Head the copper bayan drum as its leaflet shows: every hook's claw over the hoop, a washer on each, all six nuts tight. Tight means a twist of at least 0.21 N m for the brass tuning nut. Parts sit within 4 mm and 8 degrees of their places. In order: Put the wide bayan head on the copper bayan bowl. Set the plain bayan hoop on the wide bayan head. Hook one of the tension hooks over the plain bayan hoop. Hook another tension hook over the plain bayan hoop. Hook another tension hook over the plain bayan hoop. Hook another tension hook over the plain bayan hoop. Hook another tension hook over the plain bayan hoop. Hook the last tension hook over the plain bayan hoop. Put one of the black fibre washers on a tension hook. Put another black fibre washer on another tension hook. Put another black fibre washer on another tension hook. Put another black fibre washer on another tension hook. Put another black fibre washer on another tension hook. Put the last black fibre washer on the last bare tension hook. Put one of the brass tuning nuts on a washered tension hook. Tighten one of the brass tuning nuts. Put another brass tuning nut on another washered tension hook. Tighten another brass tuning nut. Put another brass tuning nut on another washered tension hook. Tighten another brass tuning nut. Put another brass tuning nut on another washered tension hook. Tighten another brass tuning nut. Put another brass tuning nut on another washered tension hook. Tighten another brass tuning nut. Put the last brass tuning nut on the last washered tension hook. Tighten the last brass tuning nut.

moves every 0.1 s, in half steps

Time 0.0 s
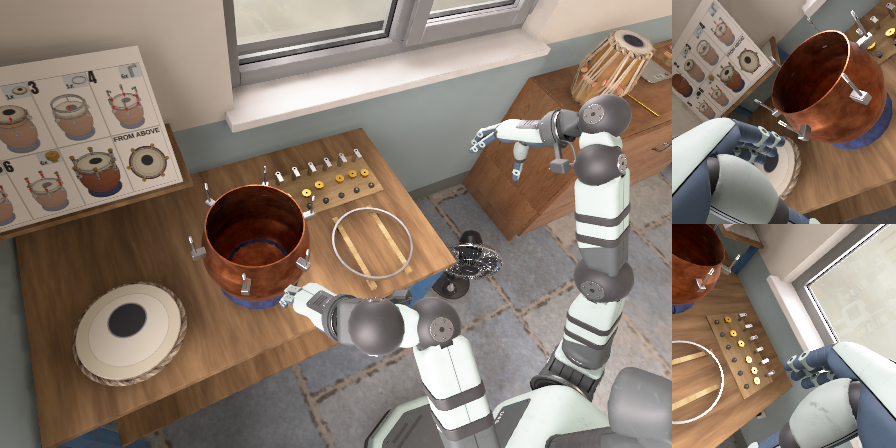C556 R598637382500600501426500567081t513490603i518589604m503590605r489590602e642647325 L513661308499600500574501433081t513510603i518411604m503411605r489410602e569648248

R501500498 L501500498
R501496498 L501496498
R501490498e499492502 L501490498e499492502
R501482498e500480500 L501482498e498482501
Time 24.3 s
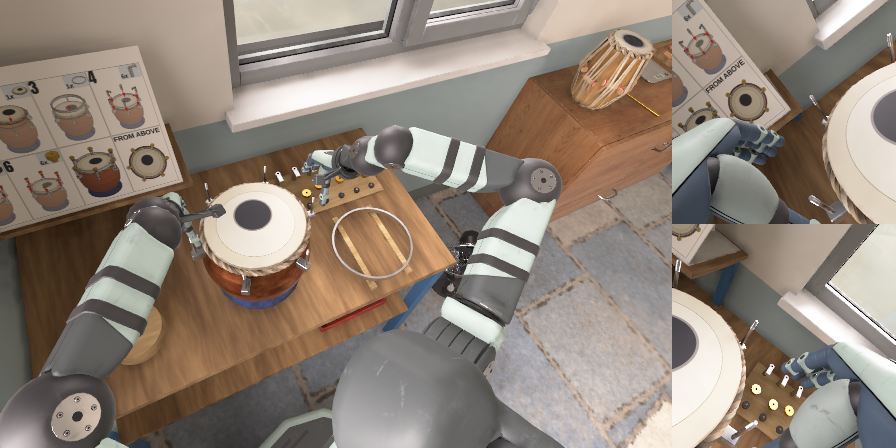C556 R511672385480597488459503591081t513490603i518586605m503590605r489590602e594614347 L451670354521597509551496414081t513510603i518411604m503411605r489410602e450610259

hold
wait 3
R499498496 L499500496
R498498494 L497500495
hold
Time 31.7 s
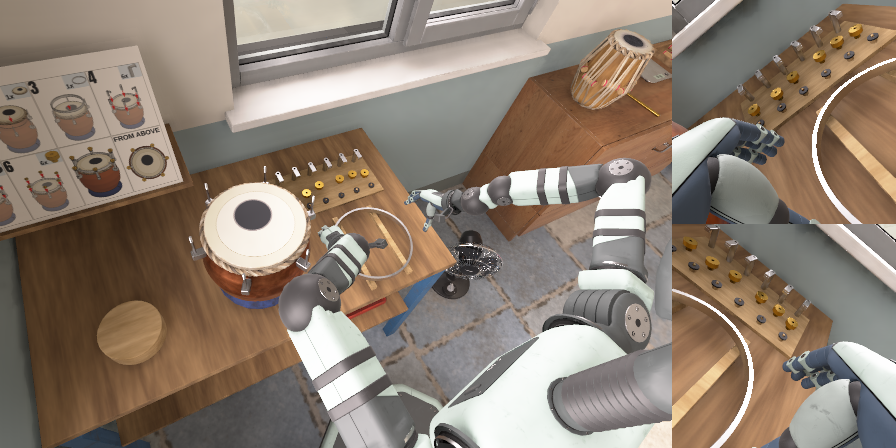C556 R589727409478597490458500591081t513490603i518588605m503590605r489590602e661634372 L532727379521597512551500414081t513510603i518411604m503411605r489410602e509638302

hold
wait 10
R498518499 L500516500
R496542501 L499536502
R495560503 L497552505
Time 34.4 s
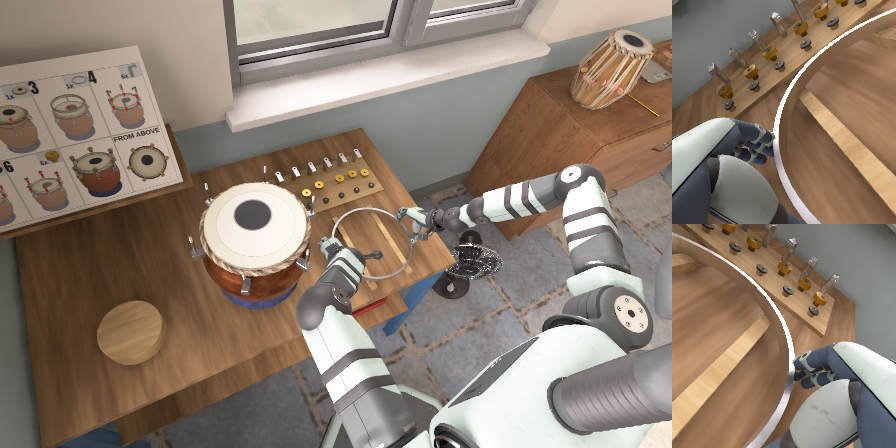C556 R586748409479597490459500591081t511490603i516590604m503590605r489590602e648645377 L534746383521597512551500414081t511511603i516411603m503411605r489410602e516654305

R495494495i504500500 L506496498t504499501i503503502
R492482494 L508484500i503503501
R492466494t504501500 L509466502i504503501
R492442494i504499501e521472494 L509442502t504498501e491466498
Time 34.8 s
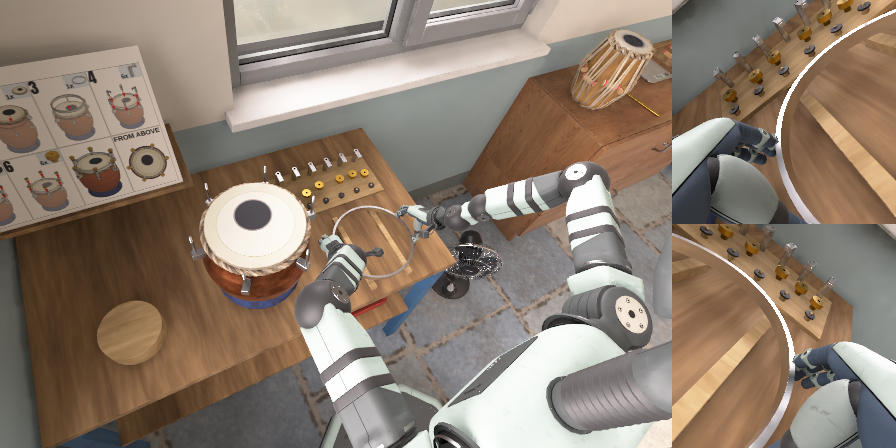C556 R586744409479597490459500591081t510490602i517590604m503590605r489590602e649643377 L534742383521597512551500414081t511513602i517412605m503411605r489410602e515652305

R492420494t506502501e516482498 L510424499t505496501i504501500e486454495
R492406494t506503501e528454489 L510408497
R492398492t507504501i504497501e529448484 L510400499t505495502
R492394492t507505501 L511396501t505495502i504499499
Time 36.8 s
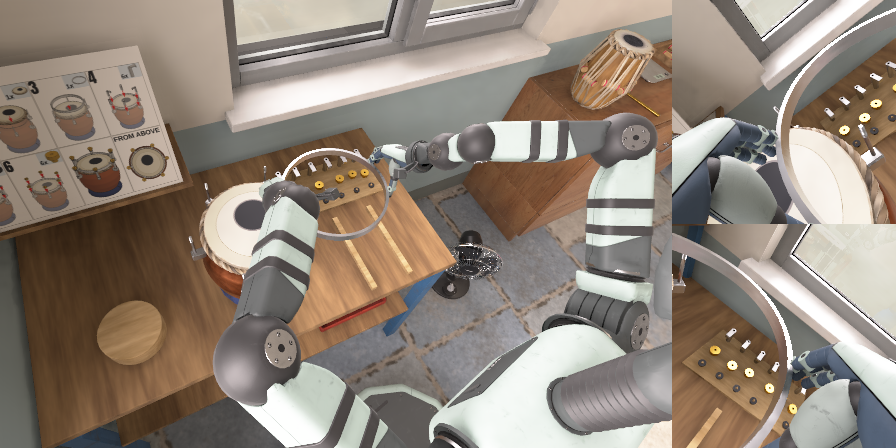C556 R546674396479597491459500591081t513490603i518589604m503590605r489590602e632602364 L494672369521597512551499414081t511509603i519409603m503411605r489410602e495610275

R400496458t508503500e399498485 L418494470t512498500i502502501
R400498458e400504481 L420496471t514499500i501502501
R400496458e403508476 L420496471t512499500i501503501
R402496457e404514471 L420496471t511498500
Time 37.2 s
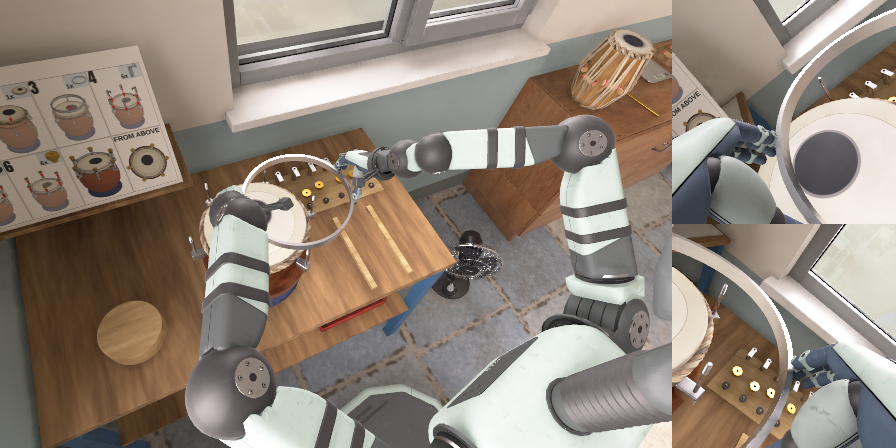C556 R526674389479597491459500591081t512491603i518590604m503590605r489590602e612602360 L474672362521597512551500414081t512510603i518410604m503411605r489410602e489612267

R402496457 L420496471t510497500
R407504460i503498500 L423502473t508497500i502502501
R414514462i503497501 L432512476
R439532472498500501500 L457532484t508497501
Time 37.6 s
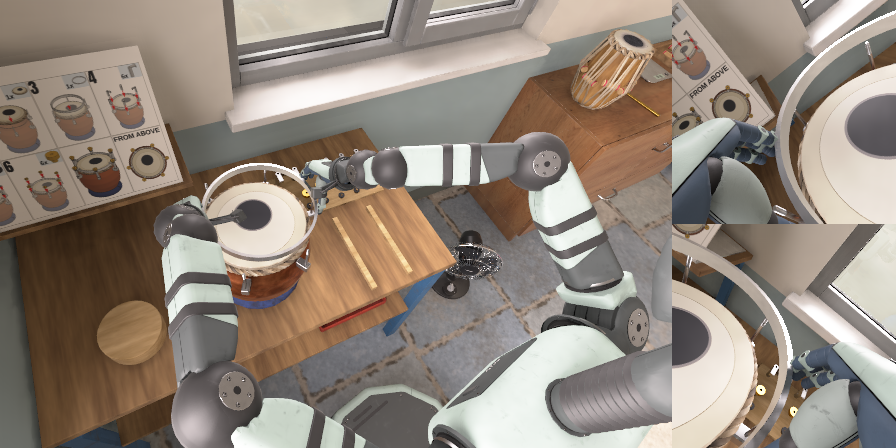C556 R508677382479597490459500591081t513491602i518589604m503590605r489590602e595606353 L456675356521597512551500414081t510510602i517410604m503411605r489410602e486616264

R467546484 L484546494t504496501i502503501
R487544491 L504544501t506496501
R496530493 L514530505i502503501
R498514492i502498500 L516514504
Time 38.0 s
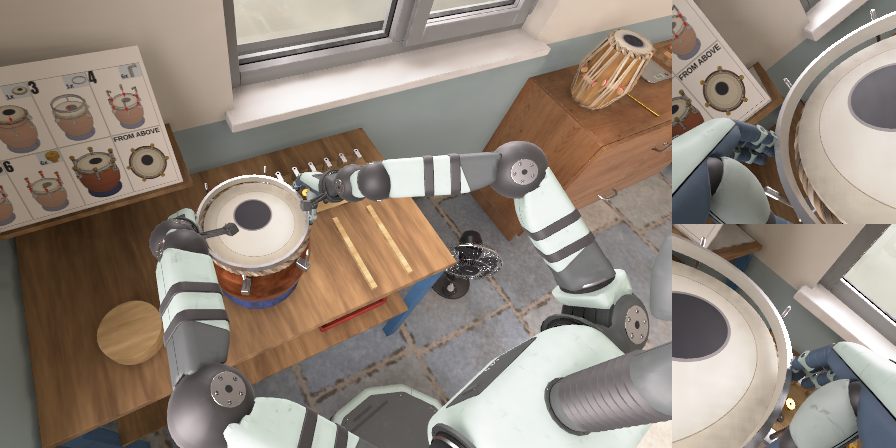C556 R506686382479597490459501591081t513491602i518589604m503590605r489590602e589611352 L454684355521597512551500414081t509510602i517410604m503411605r489410602e484621264

R498502492501498502500i502498500 Li503504501
Rt507502500i502498500
Ri502499500
Li504504501
Ri502500500
Rt506503501i503500499 Li504505502
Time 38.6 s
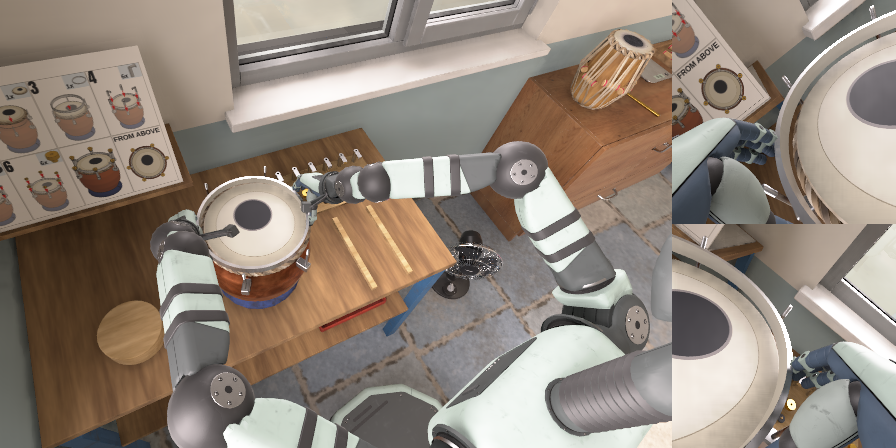C556 R505686381479597490459500591081t513490602i518589604m503590605r489590602e589612353 L454684355521597512551500414081t509510602i518411604m503411605r489410602e484621264

Ri503501499 Li503507502
Li503508503
Ri503501499 Li503510503
Ri503501499 Li503511503
Ri503502499
Li503510502
Ri503502498 Li503510502
Li503510502
Rt507503500i503502498 Li503511502
Li503512503
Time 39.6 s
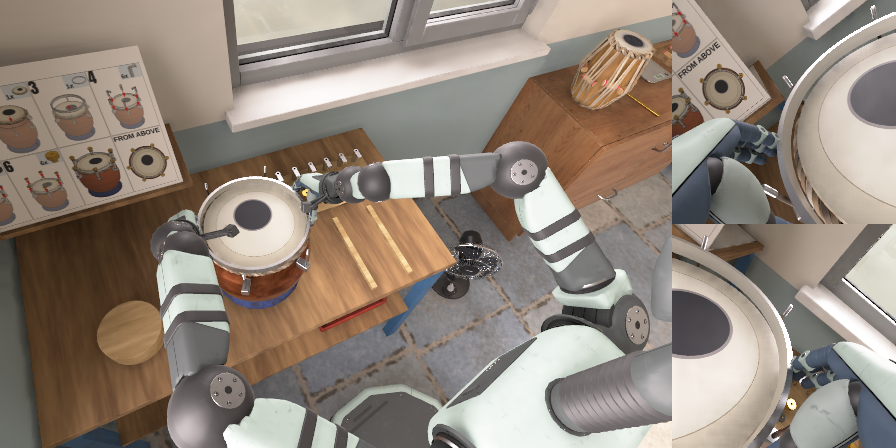C556 R506686381479597490459500591081t512491602i518590604m503590605r489590602e589612353 L454684355520597512552500414081t509511601i517415605m503411605r489410602e484621264

R499498496t507502500i503502498 L514496507
R501500502 L518498512i503510502
R502500508501500502500i503502499 L521498515502504499500i503508501
R501498504 L518496514i503506501
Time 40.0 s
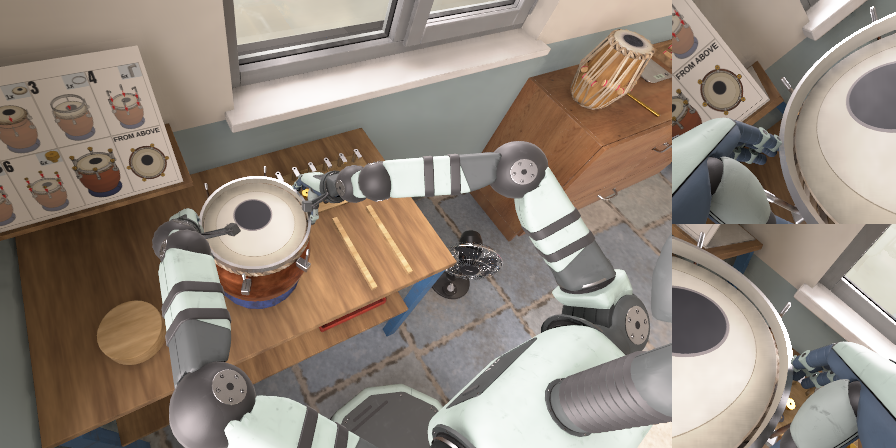C556 R506687383479597490459500591081t510491602i518591604m503590605r489590602e590612353 L455684356520597513552500414081t510511601i517418606m503411605r489410602e484622265

Rt508502501 L517496508
Lt505495501
Li503506501
Lt506496501
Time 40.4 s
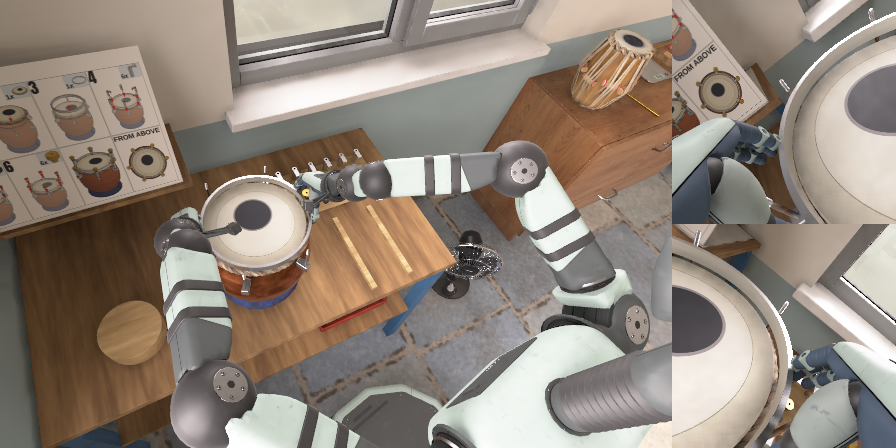C556 R506687383479597490459500591081t510491602i518591603m503590605r489590602e590612354 L455685357520597513551500414081t510510602i517417606m503411605r489410602e484622265

Li503506501
R497496495 Li503507501
Li503508502
hold
Li503509502
Li503508501
Li503507501
Ri502501499
Li503508502
Li503509502
Rt509502500
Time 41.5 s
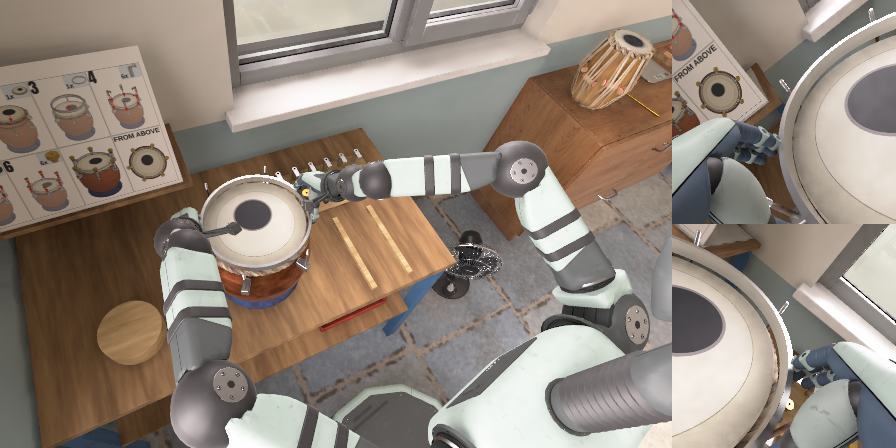C556 R506687383479597490459500591081t510492602i518591603m503590605r489590602e590612354 L455685357520597513551501414081t510510602i517417606m503411605r489410602e484622265

Li503507501
hold
R493498496i503501499 L512496507499502498500
R491502498498500501500t509501501 L509496510i503508502
R493506498 L510502508i503509502
R495508495 L512506505
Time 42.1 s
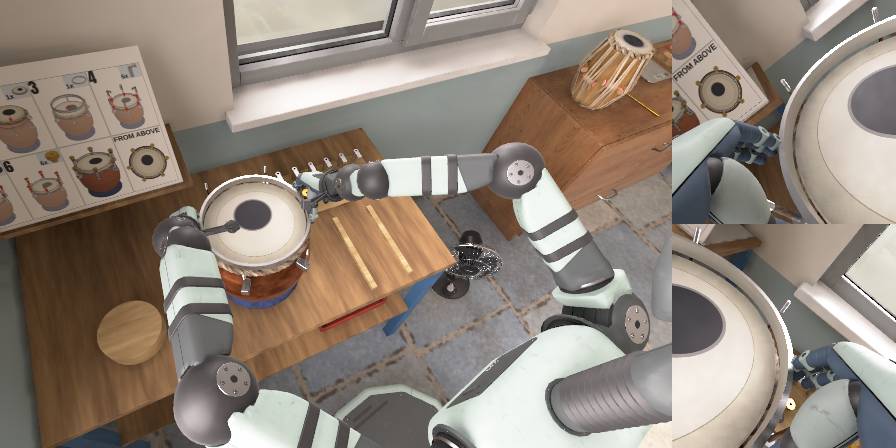C556 R506688384479597490459501591081t510491602i518591604m503590605r489590602e589614354 L454685358521597512552500414081t510510602i518417606m503411605r489410602e484622267

R497506495i503501499 L511506503i503508501
R499504496i503501499 L511504503i503507501
R501504498i503501499 L511504503
R501504498i502502499 L509502502i502508502
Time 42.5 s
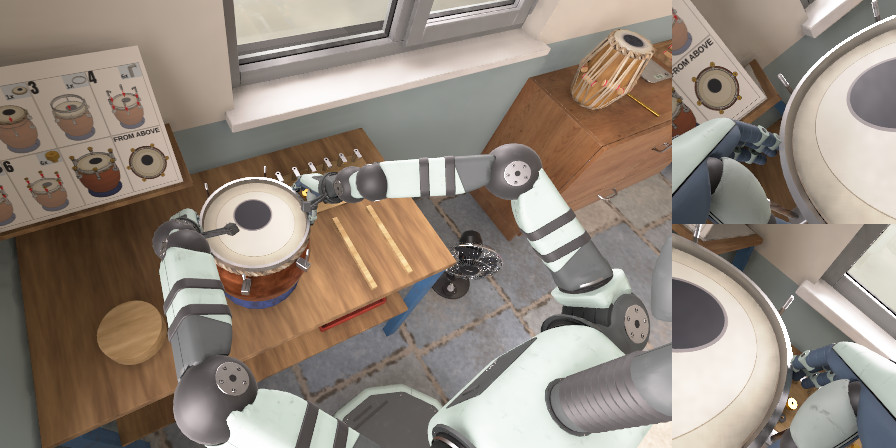C556 R506690384479597490459501591081t511491602i518590604m503590605r489590602e589615354 L454687358521597512552500414081t511510602i518418606m503411605r489410602e484623267

Lt502496501
Lt505496501
L509498504t502496501i502506501
hold
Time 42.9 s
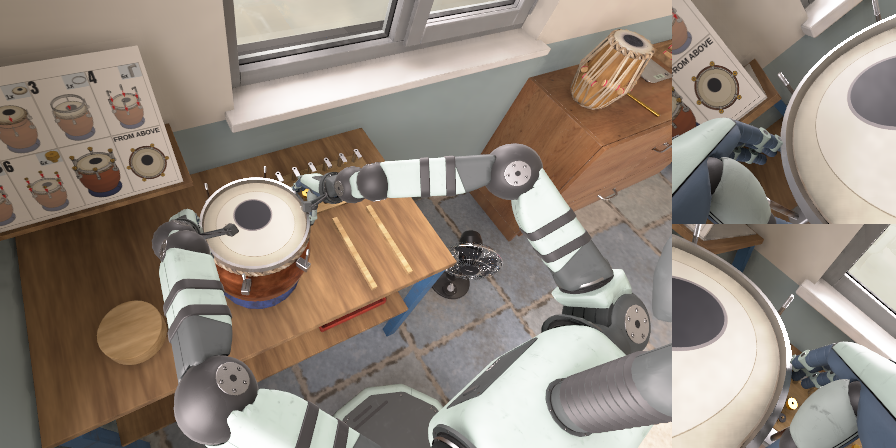C556 R506690384479597489458501591081t512491602i519590604m503590605r489590602e589615354 L454687358521597512551500414081t511510602i518419607m503411605r489410602e484624267

Lt506497501i502504500
Rt507502500i500502498 Lt505497501i501503500
Ri500502498
Ri500502498 Lt504497501i501503501
Ri500502498 Lt506497501
Ri500502498 Lt505497501
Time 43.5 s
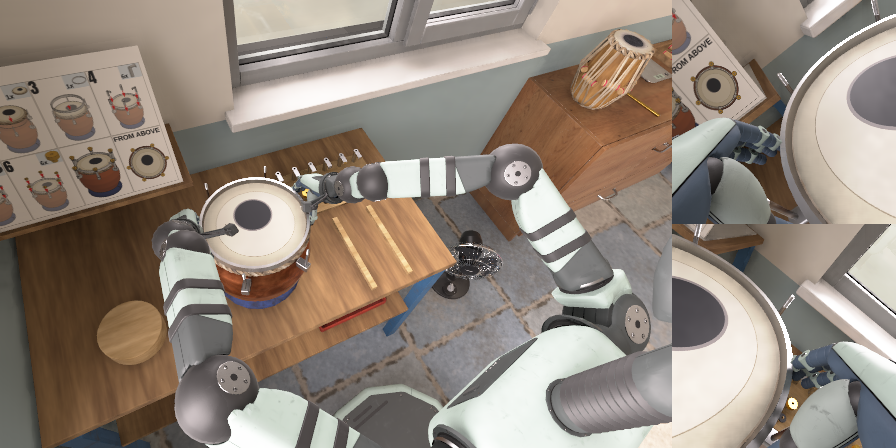C556 R506690384479597489458501591081t512491602i518591604m503590605r489590602e589615354 L454687358521597512551500414081t511509602i518418606m503411605r489410602e484624267

Rt506502500i500502498 Li501504501
Lt502497501i501503500
Rt506502501 Lt505497501
hold
R501500498 Lt506497501i501505501
R501500498i501502498
Ri501502498
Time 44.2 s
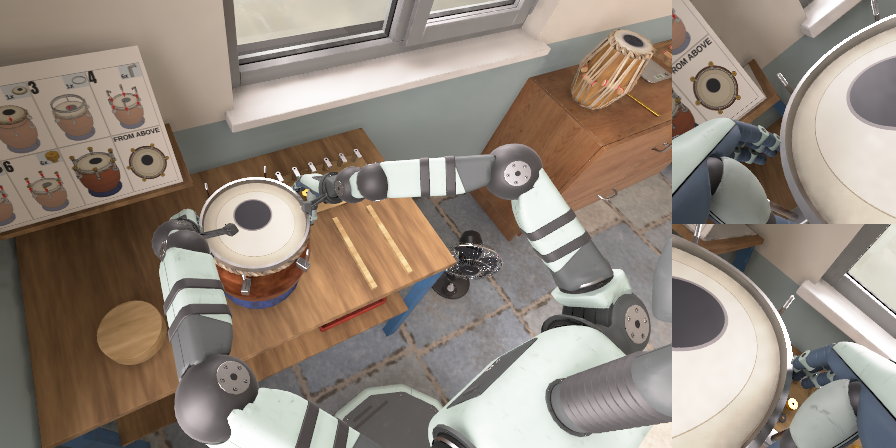C556 R506690384479597489458501591081t512491602i518591604m503590605r489590602e589615354 L454687358521597512551500414081t511509602i518419606m503411605r489410602e484624268

Ri501502498
Ri501502498
Ri501502498 Lt505497501i501505501
Ri501502498 Lt506497501
Lt502497501
hold
Ri500503498 Lt506497501
Ri500503498 Li501505501
hold
Ri501502498
Rt506502500i501502498 Li501504501
Ri501502498
Ri501502498 Lt505497501i501503501
Li501502500
Lt506497501i501502500
Li501501500
Lt505497500
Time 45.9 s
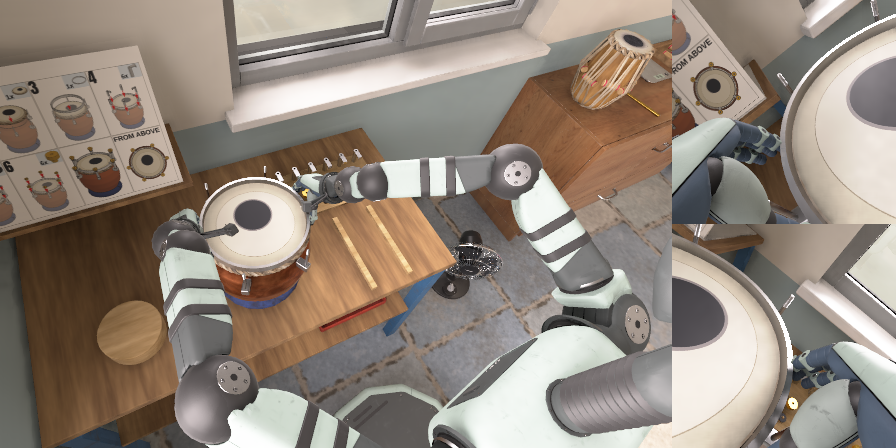C556 R506690384479597489458501591081t512491602i518591603m503590605r489590602e589615354 L454687358521597512551500414081t511509602i517419606m503411605r489410602e484624268

Lt505497501
Lt506498501
Lt502498501
Lt506498501
Lt505498500
Lt506498500
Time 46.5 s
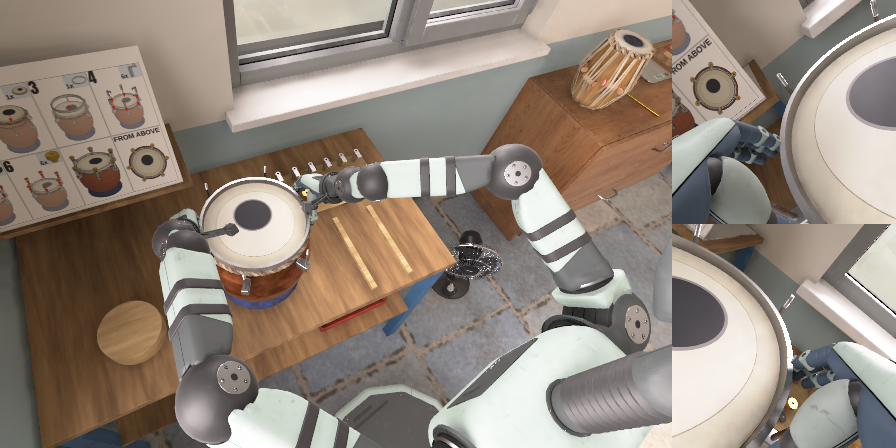C556 R506690384479597489458501591081t512491602i518591603m503590605r489590602e589615354 L454687358521597512551500414081t511509602i517418606m503411605r489410602e484624268

Rt505502501
Lt504498501
Ri501502499 Lt502497501
Lt506498501
Lt505498500
L508498500i501503500
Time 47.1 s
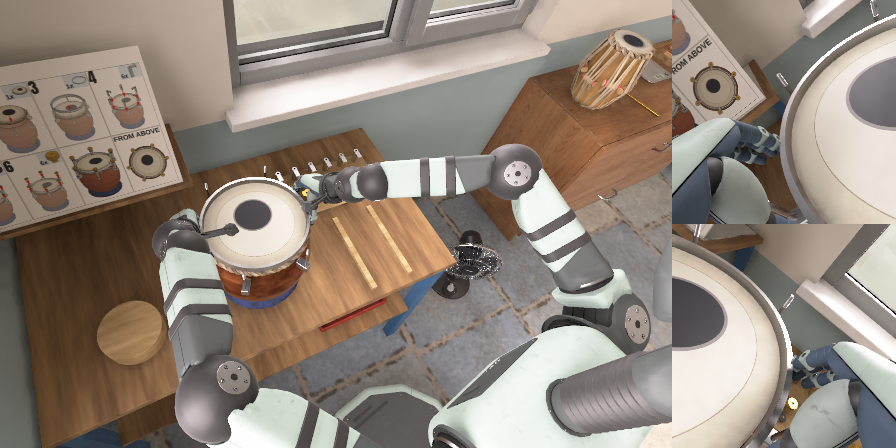C556 R506690384479597489458501591081t511491602i518591604m503590605r489590602e589615354 L454687358521597512551500414081t510509602i517418606m503411605r489410602e484624268

R500500494 L510498499t506498501
L510498497t506498501
R500500494 Li501503501
Li501504501
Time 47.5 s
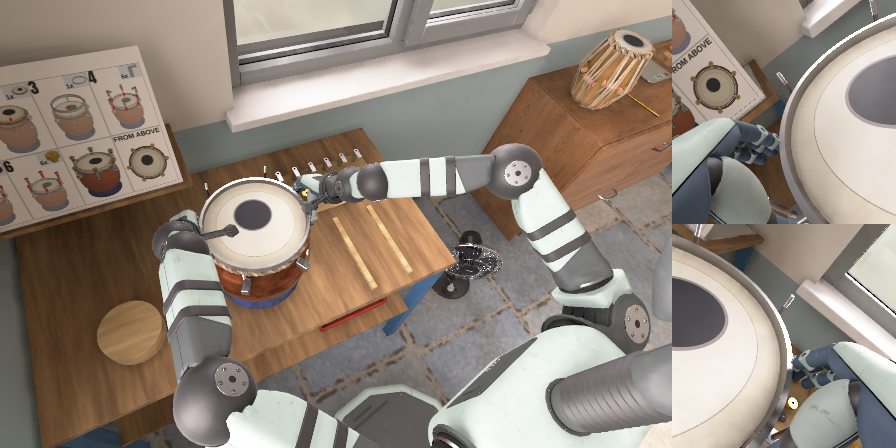C556 R506690384479597489458501591081t511492603i518591603m503590605r489590602e589615354 L454687357521597512551500414081t511509602i517418606m503411605r489410602e484623267

hold
Ri500501499 Li501505501
Ri500501499
Li501505501
Ri501501499 Li501505501
Ri501501499 Li501505501
Ri501501499 Li501505501
Ri501502499
Li501505501
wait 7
Li502505501
Ri502502499
hold
hold
hold
Li501504501
hold
hold
hold
Ri501502499
Rt506501500 Li501503500
L511498501
hold
Li501504501
hold
Ri500501499 Li501505501
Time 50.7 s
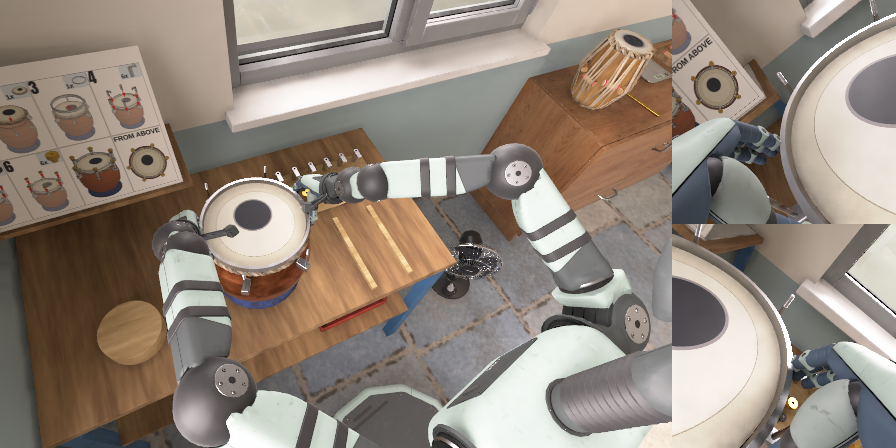C556 R506690384479597489458501591081t511492602i518591603m503590605r489590602e589614354 L454687357521597512551500414081t512509602i517419606m503411605r489410602e484623267

Ri500501499
hold
Ri501501499
R501500496i501501499
Ri501501499
Ri501501499
Ri501501499
Ri501501499
R500500494i501501499
Ri501501499 L510498499
Ri501501499
Ri501501499
Ri501501499
Ri501501499
Ri501501499 Li500504501
Ri501501499
Ri501501499
Ri501501499 Li501503501
Ri501501499
Ri502501499 Li501502500
Ri502501499 Li501501500
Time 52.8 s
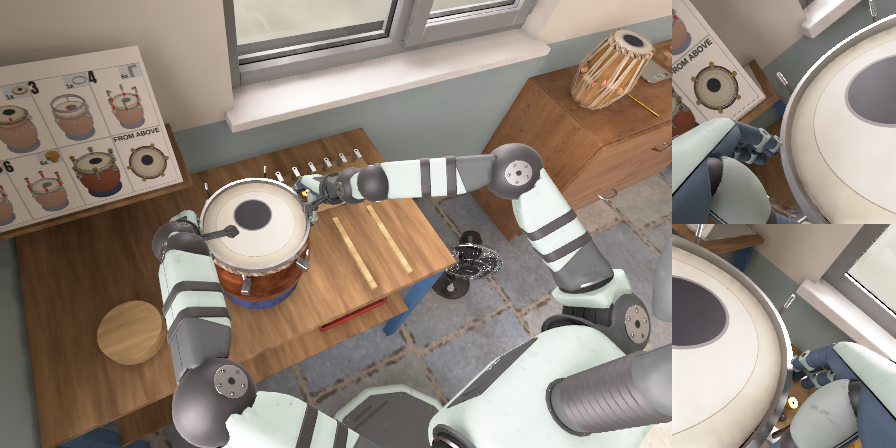C556 R506690384479597489458501591081t511492602i518591603m503590605r489590602e589614354 L454687357521597512551500414081t511509602i517419606m503411605r489410602e484623266

Ri501502499
Li502500500
Li502501500
hold
Li501501500
hold
Ri501501499
Ri501501499
Ri501501499 Li501502501
Ri501501499
Rt507501500i501501499 Li501503501
Ri501501499
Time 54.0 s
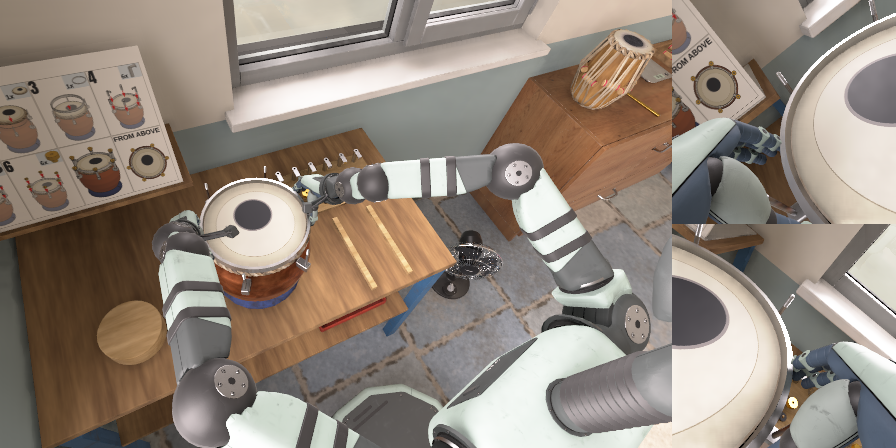C556 R506690384479597489458501591081t511492602i518591603m503590605r489590602e589614354 L454687357521597512551500414081t512509602i517418606m503411605r489410602e484623266

Ri501501499
Ri501501499 Li501502500
Ri501501499
Ri501501499
Ri501501499 Li501501500
Ri501501499 Li501502500
Ri501501499
Ri501501499 Li501503501
Ri501501499
Ri501501499 Li501504501
Ri501501499
Ri501501499
Ri501501499 Li501504501
Ri501501499
Ri501501499
Ri501501499
Ri501501499
Ri501501499
Ri501501499
Ri501501499 L508498500
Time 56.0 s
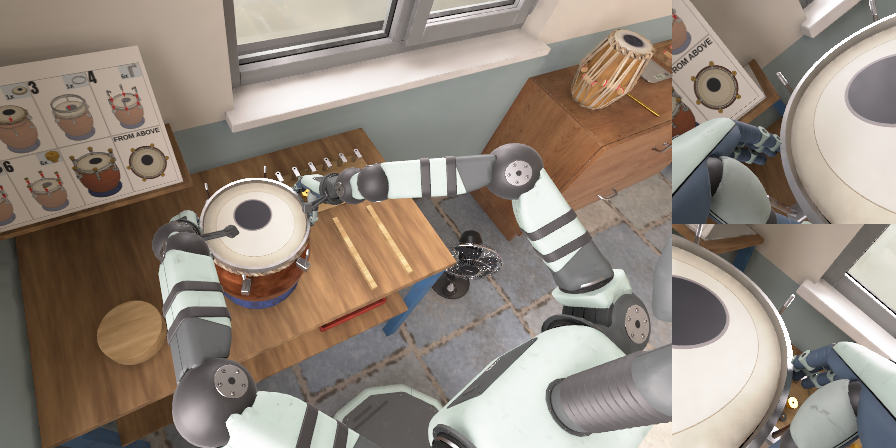C556 R506690384479597490458501591081t511492602i518591603m503590605r489590602e589614354 L454687357521597512551500414081t512509602i517419606m503411605r489410602e484623266

R506498498i501501499 L501494498
R513492501i501501499 L494490493
R513474501i501501499 L494472493i501502500
R509456502i500501499 L498454494i500499500
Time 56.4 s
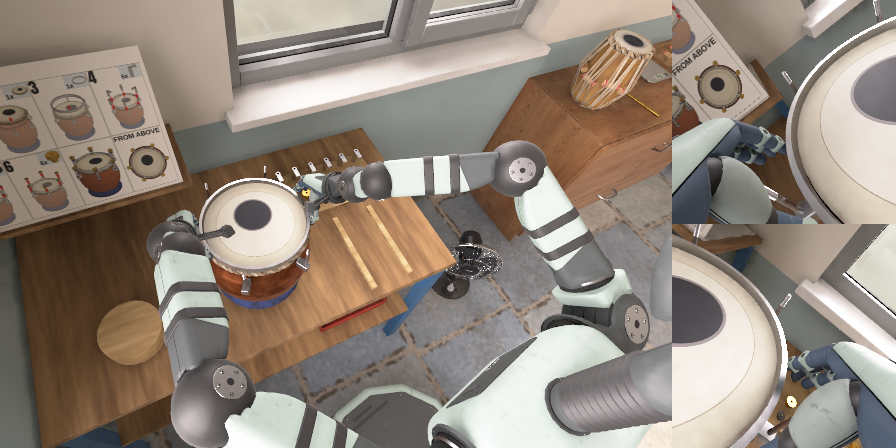C556 R507688384479597489458501591081t516493602i519589604m503590605r489590602e591613355 L452685356521597512551500414078t516507603i518422607m503411605r489410602e484622266

R508440500t501501501i499501500 L501442496t496502501i499492499
R508436500t497498501i499501500 L501436498498500501500t497503501i499491498e511482510
R506444500t496497501 L502442499t497503500i500492498
R505458503t496497500 L502456499
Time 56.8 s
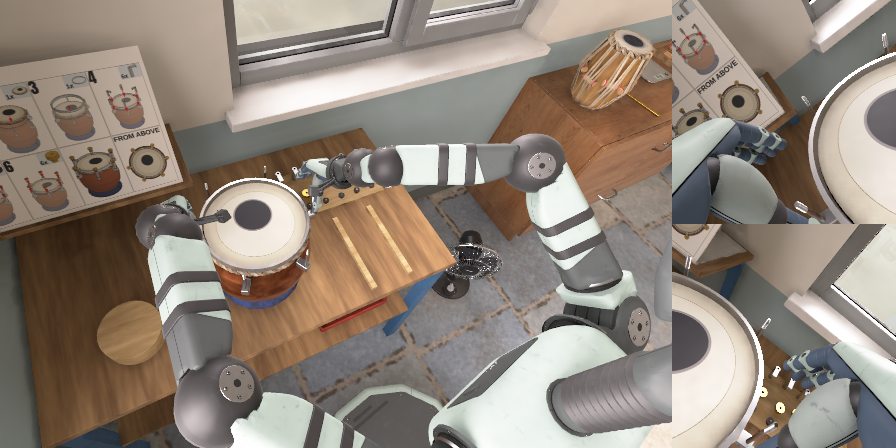C556 R508676384478597489459501591081t515491603i518589604m503590605r489590602e593606352 L452673356521597512551499414081t513509604i518413605m503411605r489410602e486617266

R504476501 L501476498
hold
hold
hold
hold
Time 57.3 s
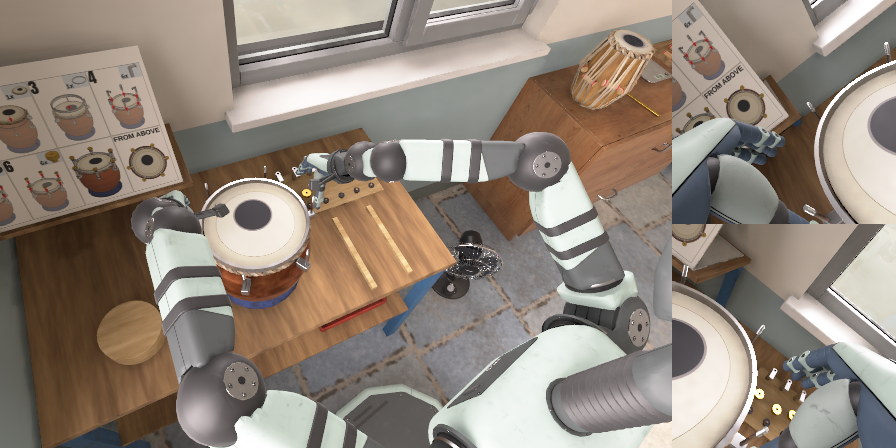C556 R508673384479597489459501591081t513490603i518588604m503590605r489590602e594605351 L452670356521597512551499414081t512510603i518411604m503411605r489410602e486616266

hold
R507500502 L506498500
L509498502
hold
R504498501
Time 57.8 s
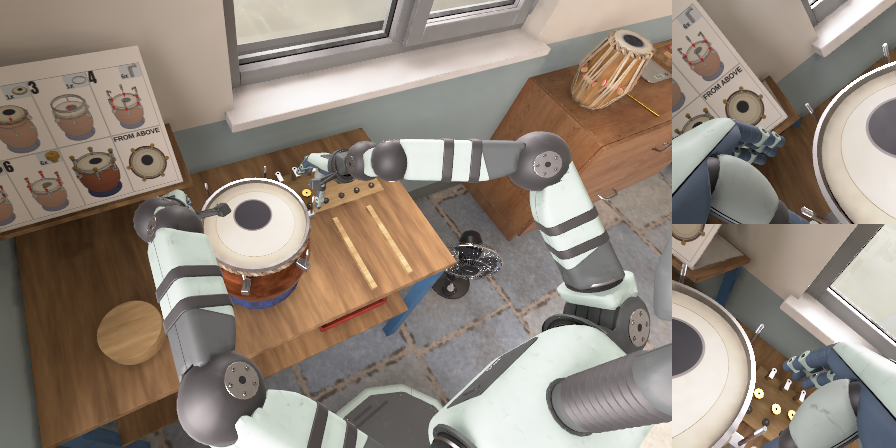C556 R509673385479597489459501591081t513490603i518588604m503590605r489590602e594605352 L452670356521597512551499414081t512510603i518411604m503411605r489410602e487616266

hold
hold
hold
hold
hold
hold
R504500499
hold
hold
hold
hold
R504498499
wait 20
R501514498 L503516497
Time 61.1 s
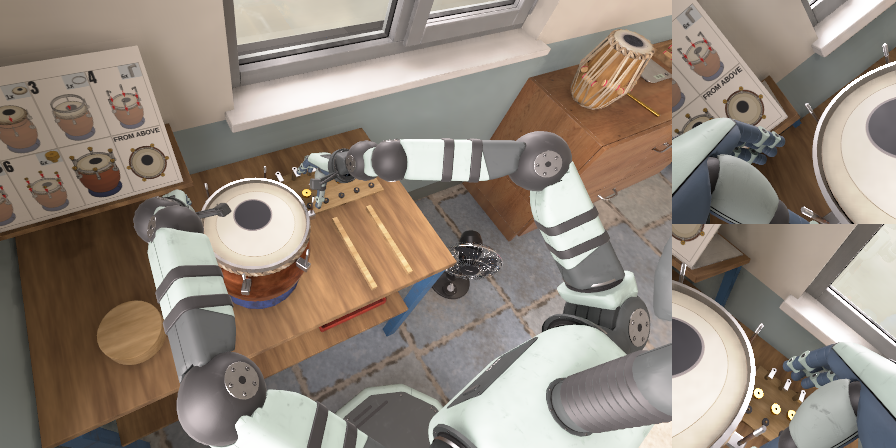C556 R509673385478597490459501591081t513490603i518588604m503590605r489590602e594605352 L452670356521597512551499414081t512510603i518411604m503411605r489410602e487616266

R501532498e490526511 L503536495
R499546498 L503552495502500499500
R499552498 L503556495
R499550496 L505554497
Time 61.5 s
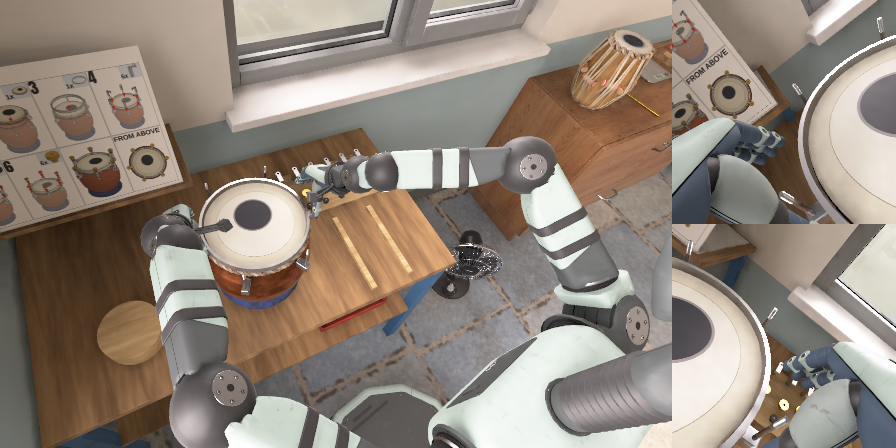C556 R508684384479597489459501591081t513490603i518588604m503590605r489590602e592610354 L452682355522597512551500414081t512510603i518411604m503411605r489410602e484621265

R501544496502500501500 L507546496
R499534496 L510534497
R499524496 L510522499
R495510495 L511512503
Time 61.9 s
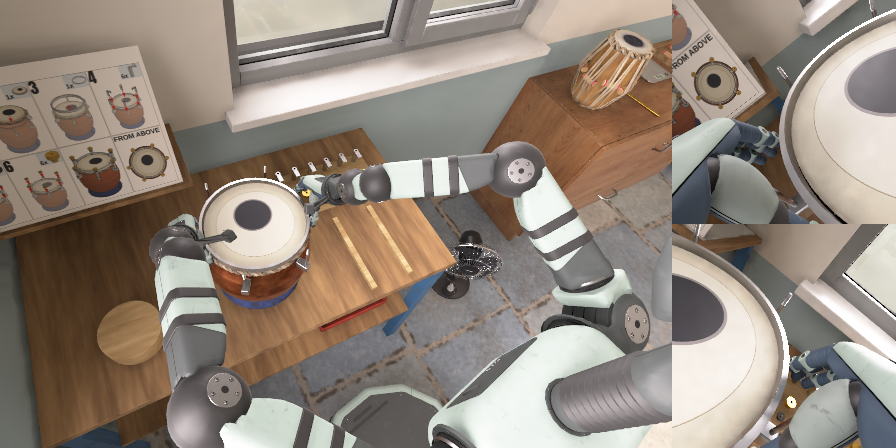C556 R507690384478597491459500591081t513489603i517588604m503590605r489590602e590614355 L454689355522597512551500414081t512510603i518411604m503411605r489410602e483624264

R492504494 L514504505
R494502493
Li501500500
Ri502501500 L507500502
Rt503500501 Lt502501500
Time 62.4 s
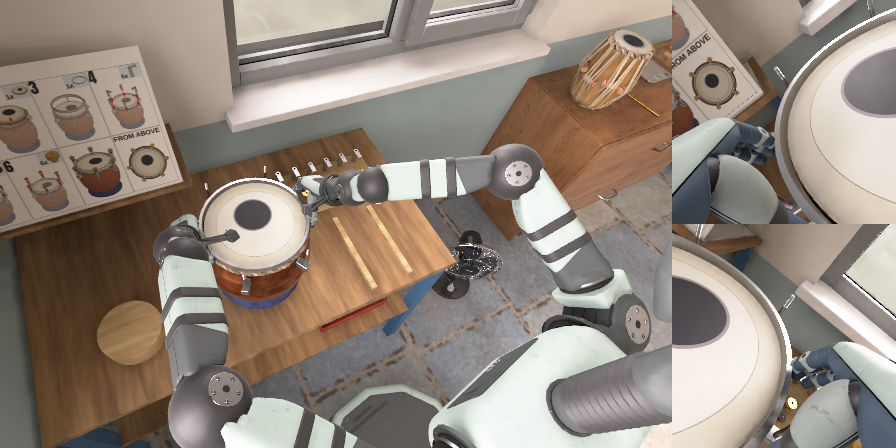C556 R506690383478597491459499591081t510489603i516589604m503590605r489590602e589615354 L454689356521597513551500414081t511510603i516411604m503411605r489410602e483625265

Rt504501501i503501500 Li502500500
Rt504501500 Lt503500500
Rt505501500
Lt504500500i503499500
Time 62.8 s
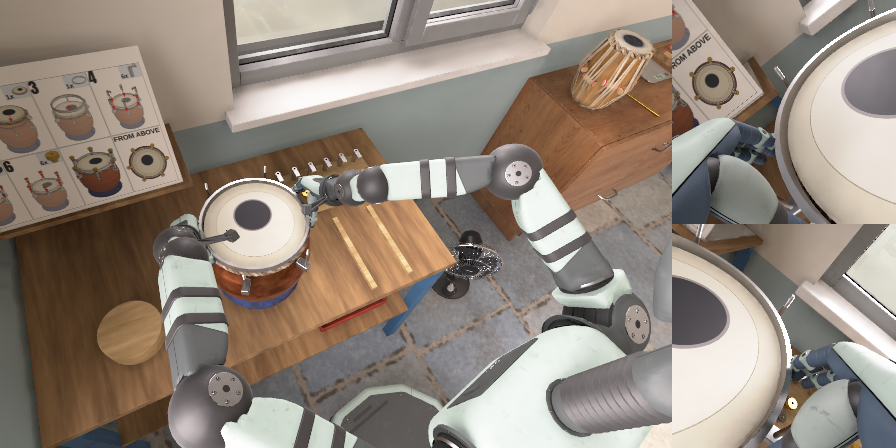C556 R506690383478597491459500591081t511489602i518590604m503590605r489590602e589615354 L454689356521597513551500414081t511511603i516412604m503411605r489410602e483625265

R500502494t505501500i502499500 L510498499
Rt506502501
R501502496t506503501i502498501 Li503500500
Rt506504501 Lt504500500
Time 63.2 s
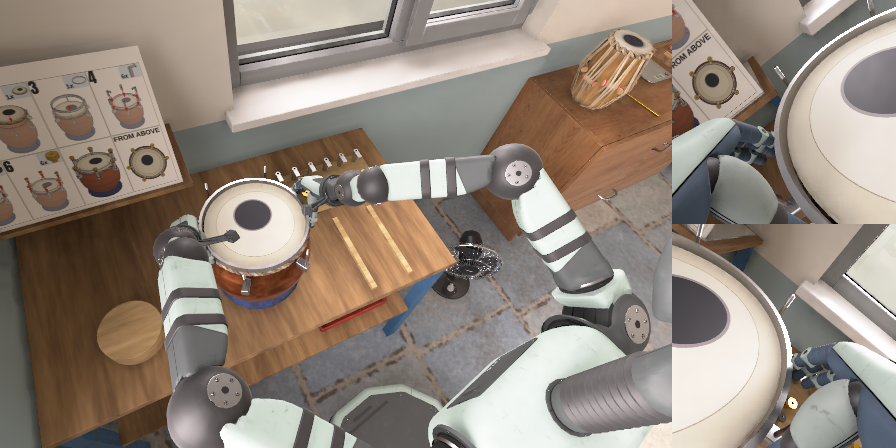C556 R506690383478597491459500591081t512490603i518591604m503590605r489590602e589614354 L454689356521597513551500414081t512511603i517411604m503411605r489410602e483624264

Rt506505501
Rt506505501i501497501
Rt506504501
R499502496t506503501 Lt504499500
Ri500497501 Lt504498500
Rt506503501i500497501 Li503500500
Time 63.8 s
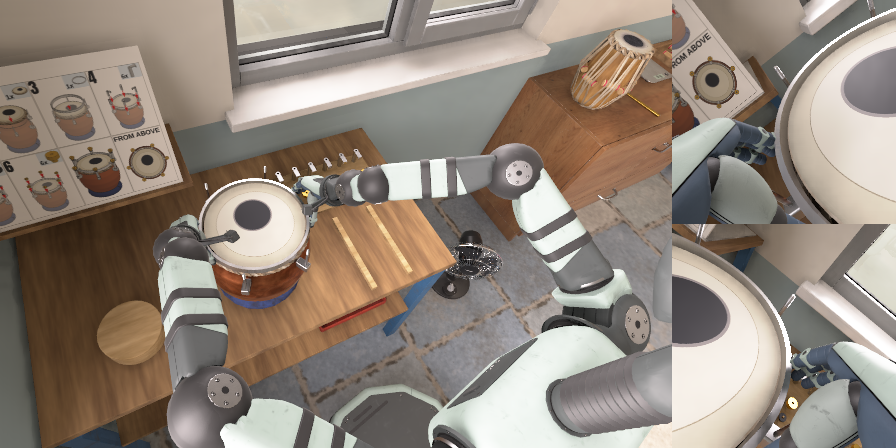C556 R506690383478597491459500591081t512491603i519590604m503590605r489590602e589614354 L454689355521597513551500414081t513510603i517411604m503411605r489410602e483624265

Lt504497500
Ri500497501 L509498504t505496501
Rt506503500 Lt506496501i503501500
Ri500497501 Lt505496501
Lt504496501i503501500
Rt507502501i500496501
hold
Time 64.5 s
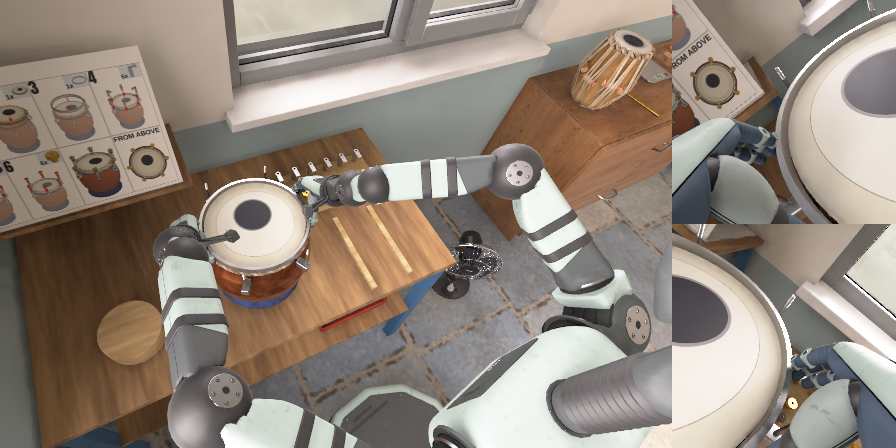C556 R506690383478597491458499591081t512491602i518590604m503590605r489590602e589614354 L454689356521597513551500414081t513509603i518411604m503411605r489410602e483624265

Rt507502501
Ri500496501 Li503501500
Ri500495501
Ri499494502
Ri499493502
Ri500492502
Ri500491502
Ri500491502
Ri500491502
Ri500490502 Lt503497501i502502500
Ri501489502 Li502501500
Li502501500
Li502500500
Li502500499
Ri500490502 Li502500499
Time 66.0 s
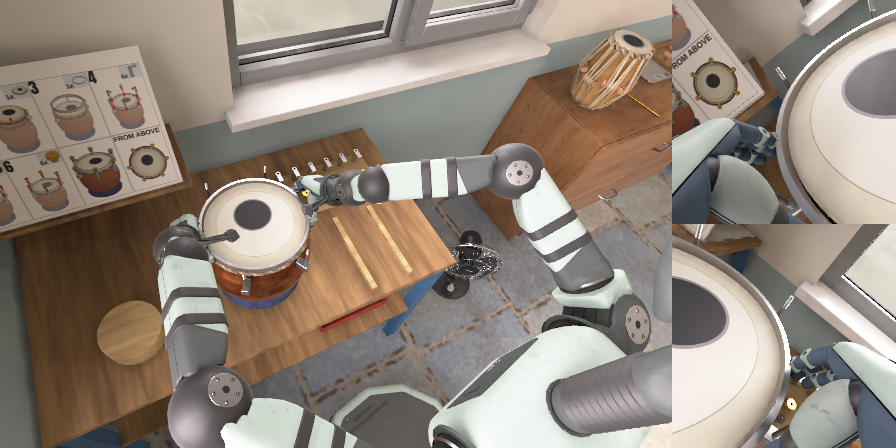C556 R506690383478597491459499591081t513490603i517584605m503590605r489590602e589614354 L454688356521597513551500414081t513508603i518410604m503411605r489410602e483624265

Li502499499
Li502499499
Li502499499
Rt505503500i501490502 Li502499499
Li502499499
Li502498499
Rt505504501
Li502498499
Lt504497501
hold
Rt504504501 Li503498499
hold
Li503498498
hold
R500504494 Li502498498
R507502496 L504498499
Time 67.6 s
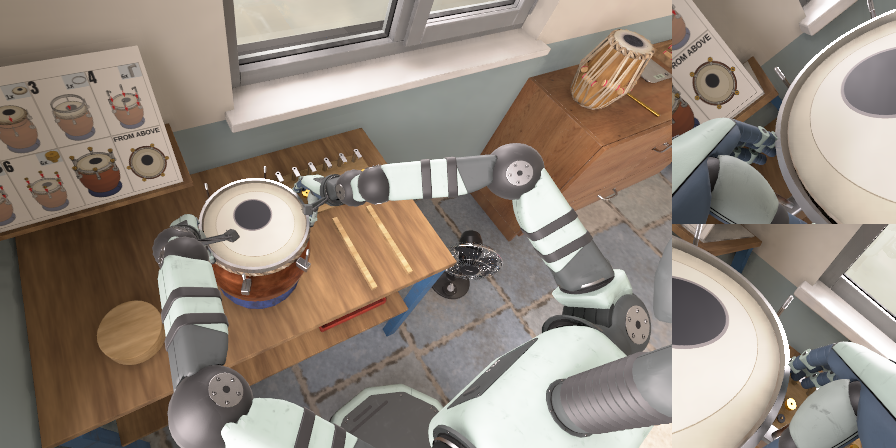C556 R506690383478597491459499591081t514491603i518584605m503590605r489590602e589614354 L454689355521597512551500414081t513508603i518409604m503411605r489410602e483624265

R515496500 L497492497i502498498
R513480503 L495476495
R511460501t501502500 L497456497501500502500t502498500i500498499
R508440498t497498501 L501440496t500500499i499500500
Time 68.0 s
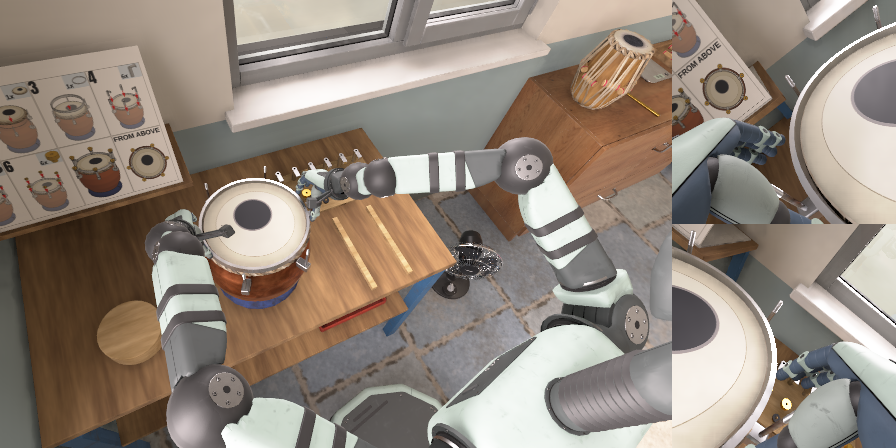C556 R508684384478597490459500591076t517494603i518575607m503590605r489590602e592611354 L453682355521597512551500414081t516505604i519411604m503411605r489410602e483622264

R508434498t496496500i500508499 L501434496t497503500
R506444500i500513498 L501442498t497504500i499500500
R504458501i499513497 L502458499t497503500
R502476501t499499500 L502478499t498502500
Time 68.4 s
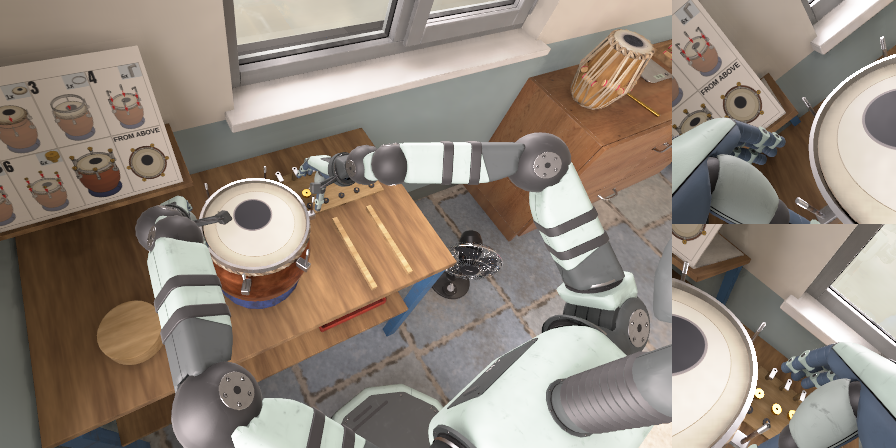C556 R509673384478597490459500591081t513490603i518587605m503590605r489590602e594606352 L453672355521597512551500414081t513509603i518412605m503411605r489410602e486617264

L502492499
Ri500501500
hold
hold
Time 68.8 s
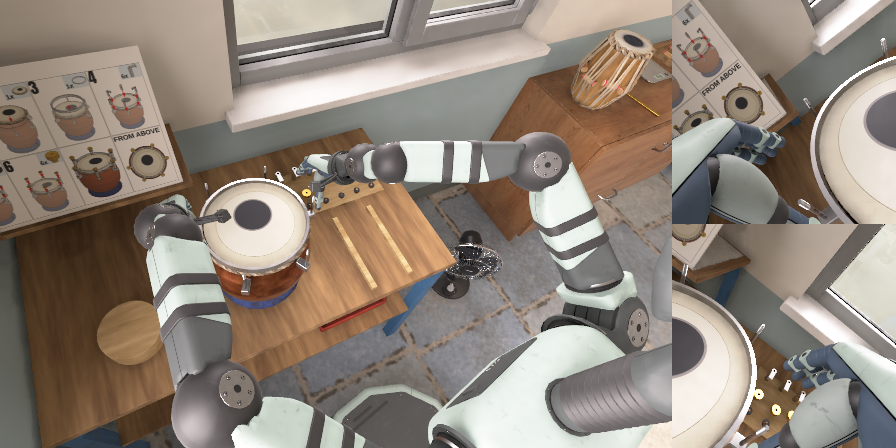C556 R508673384478597490459500591081t513489603i517589604m503590605r489590602e594605352 L452671355521597512551500414081t512511603i518412605m503411605r489410602e486616264

B502501494
B507504483
B512508470
L501502504 B517510458
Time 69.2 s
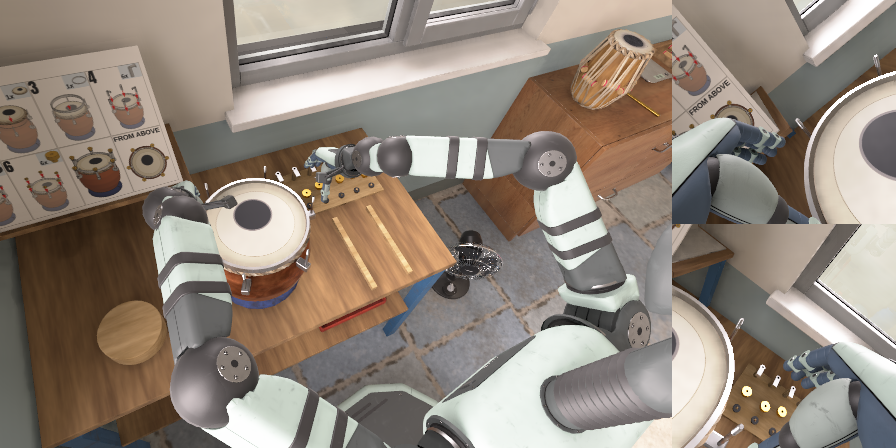C556 R513673391477597492465499594081t513490603i517589604m503590605r489590602e596605353 L455671365522597511545500411081t512511603i518412605m503411605r489410602e483616271

B521512447
B525514438
B527516432
B529517427
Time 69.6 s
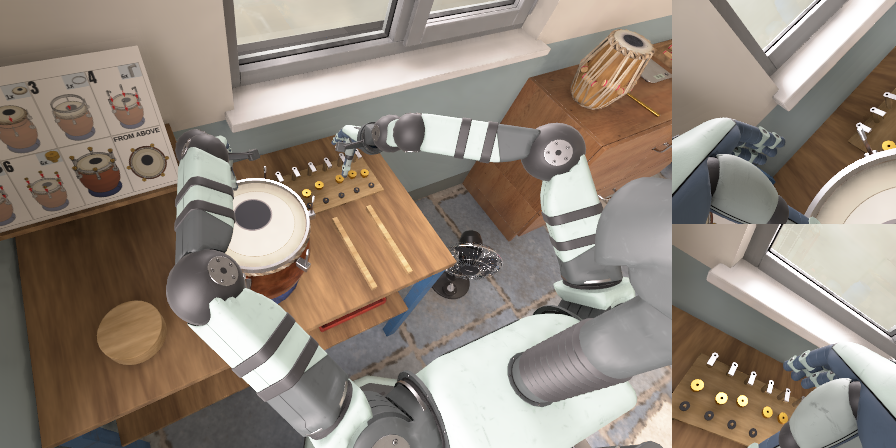C556 R528673411476597496483500599081t513490603i517589604m503590605r489590602e602605358 L467672397524597507527500404081t512511603i518412605m503411605r489410602e477616297

B530517425
B530517425
B529516427
B528516431
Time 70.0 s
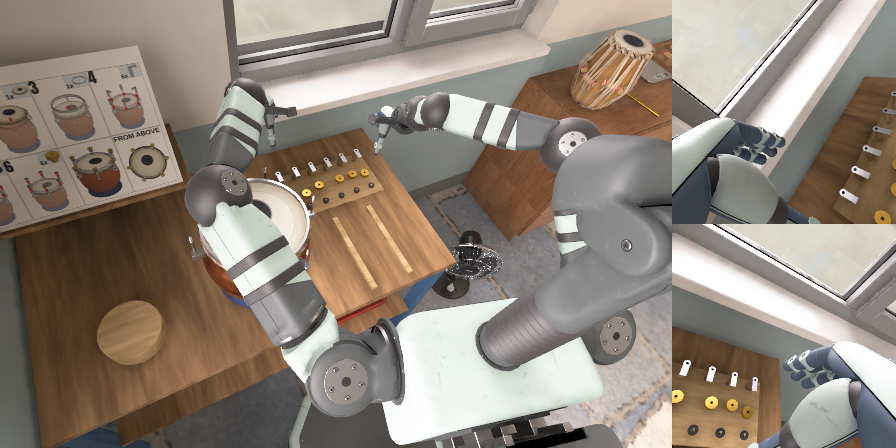C556 R551673431476597502506500600081t513490603i517589604m503590605r489590602e611605362 L488672431524597501505500400081t512510603i518412605m503411605r489410602e475616331

B525514438
B521512447
B516510458
R503496495500500500500 B512508470
